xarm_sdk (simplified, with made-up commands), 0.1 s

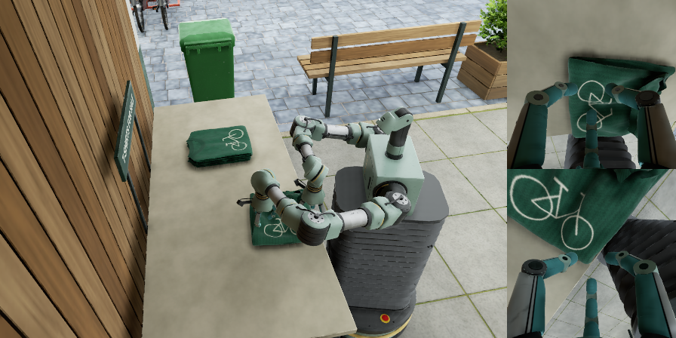R 334 125 933, 1 -7 -100, -94 -34 1, 48, tips 0 -32 146, 28 16 147, -28 16 147. L 539 175 934, 6 -10 -99, 71 -70 11, 49, tips 0 32 147, 28 -16 147, -28 -16 147. Base. Camera 406 1225 2117, 11 -75 -65, -99 -12 -4
right.set_servo_cartesian([334.4, 125.0, 932.7, 179.4, -4.1, -70.1])
right.set_gripper_position(289)
right.move_thumb(0.0, -32.3, 146.5)
right.move_index(27.6, 16.2, 146.9)
right.move_middle(-27.8, 16.2, 146.7)
left.set_servo_cartesian([538.6, 174.7, 933.6, 173.5, 1.6, 45.4])
left.set_gripper_position(292)
left.move_thumb(0.0, 32.1, 146.9)
left.move_index(28.1, -16.2, 146.7)
left.move_middle(-28.4, -16.1, 147.2)
base.move(0.0, 0.0, 0.0)

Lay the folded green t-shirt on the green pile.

right.set_servo_cartesian([332.3, 135.5, 928.4, 180.3, -4.7, -82.7])
right.set_gripper_position(279)
right.move_thumb(0.0, -32.2, 146.5)
right.move_index(27.7, 15.3, 146.9)
right.move_middle(-27.0, 15.3, 146.7)
left.set_servo_cartesian([537.8, 184.5, 928.1, 173.2, 1.3, 41.4])
left.set_gripper_position(286)
left.move_thumb(0.0, 32.2, 146.9)
left.move_index(27.2, -16.2, 146.7)
left.move_middle(-27.6, -16.2, 147.2)
